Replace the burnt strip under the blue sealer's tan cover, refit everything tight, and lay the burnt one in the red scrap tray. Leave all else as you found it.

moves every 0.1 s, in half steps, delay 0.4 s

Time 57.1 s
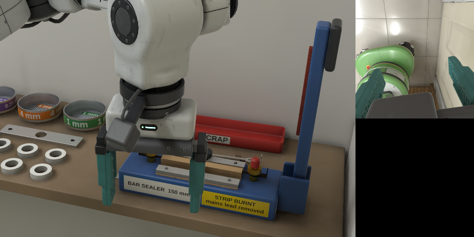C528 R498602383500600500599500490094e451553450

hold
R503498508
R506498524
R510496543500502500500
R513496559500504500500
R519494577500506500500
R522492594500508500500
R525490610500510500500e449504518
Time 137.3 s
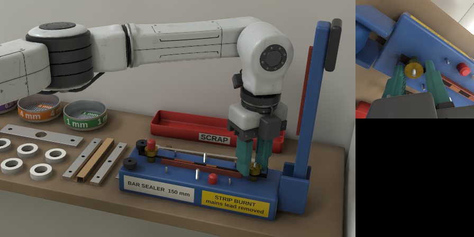C528 R541639458499600499412499453030e460580446

R499500492500382500500
R501500492500382500500e498500500
R503500494502380500500
R503500494502388500500
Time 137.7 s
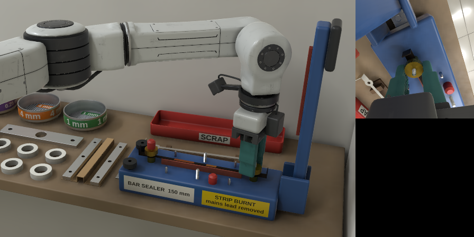C528 R541639457500600499459499409024e459580447

R504500496500430500500
R502500500500474500500
hold
hold
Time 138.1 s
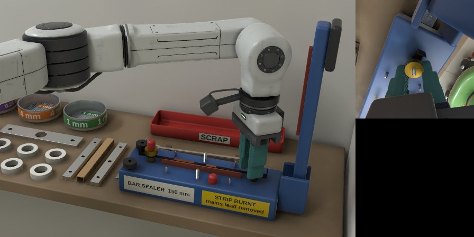C528 R541639455500600500543500410024e459580447

R500500500500502500510
R500500502500512500506
R500500504500552500500
R499500506500594498500e496490504
R499500506500614498500
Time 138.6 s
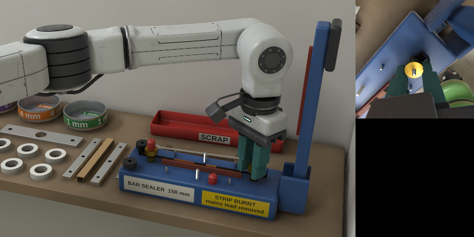C528 R541639455500600500561500421024e459581447

R499498506500618500500
R501500506500620500500
R502500506500620500500e504492498
R504500506500618500500
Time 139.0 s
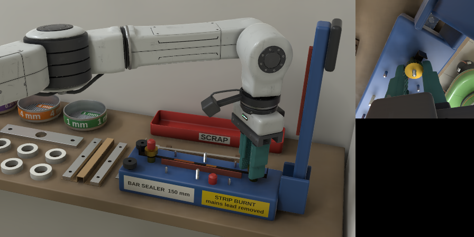C528 R541639456500600500529500404029e459581447

R504498504502610500489
R502500504500568500500
R500498502500516500500
R498500498500454500500
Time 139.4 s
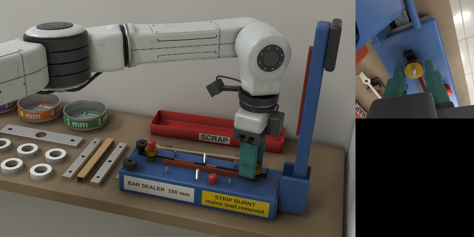C528 R541639457500600499446499416030e459580447

R496498494500406500500e492502503
R495498492500384500500
R497498492500382500500e494500502
R499498492500382500500e496500502
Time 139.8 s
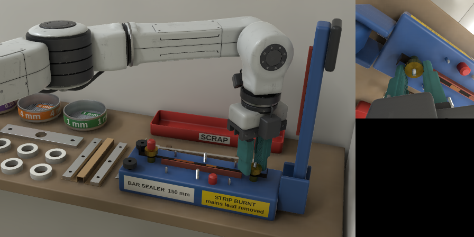C528 R541639458499600499412499452024e460580446

R501498492500382500500e498502500
R503498494500380500500e500504498
R503498494500390500510
R504498496502432500506
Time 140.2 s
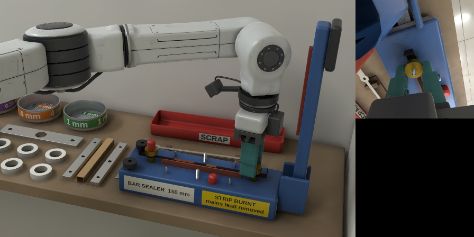C528 R540639457500600500470499405024e459580447

R500498498500484500500
R498500502500546500500
R497500506500594500500e496492504
R499500506500614500500
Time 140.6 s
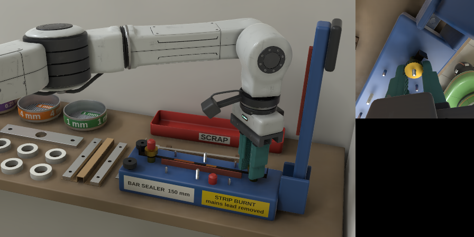C528 R541639455500600500551500414024e459581447

R499498508500618500500
R502498506500620500500e502496498
R502500506500620500500
R504500506500618500500e506492498
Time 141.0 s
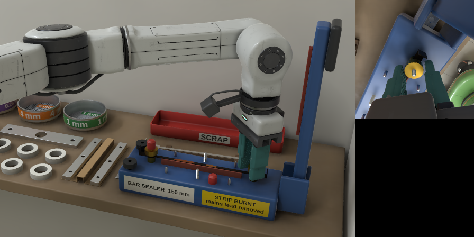C528 R541639456500600500529500404030e459581447

R504502506500610500489
R502498502500568500500
R500498500500514500500
R498500498500452500500
